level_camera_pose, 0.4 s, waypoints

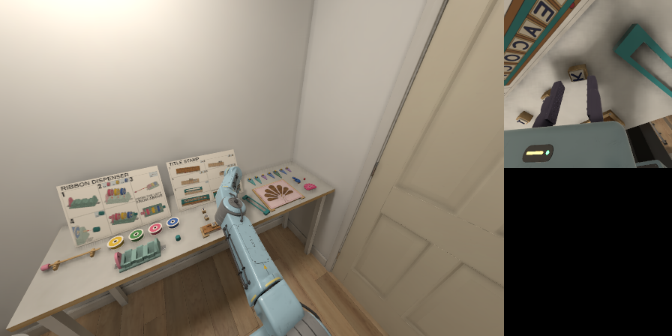R -104 689 822, 0 98 18, 100 0 1, 37. Camera 729, 0 50 86, 100 0 0
R474672455500598518600500501037

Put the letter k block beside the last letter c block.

R474677457500598518600500500038
